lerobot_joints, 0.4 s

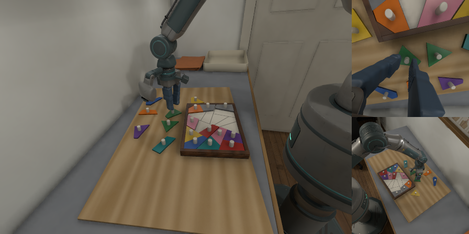R joints -15 48 91 -1 40 16, 617 161 56, 1 0 -100, 0 100 0, 23. Torso joints 174. Base. Camera 222 606 428, 52 -62 -59, -80 -59 -8
{"j1.pos": -15.5, "j2.pos": 47.8, "j3.pos": 91.1, "j4.pos": -0.5, "j5.pos": 40.5, "j6.pos": 15.7, "grip.pos": 26, "t1.pos": 173.9, "forward.pos": 0.0, "left.pos": 0.0, "turn_left.pos": 0.0}

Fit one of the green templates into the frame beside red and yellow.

{"j1.pos": -15.5, "j2.pos": 49.8, "j3.pos": 90.8, "j4.pos": -0.6, "j5.pos": 39.0, "j6.pos": 15.8, "grip.pos": 26, "t1.pos": 173.9, "forward.pos": 0.2, "left.pos": -0.2, "turn_left.pos": 0.0}
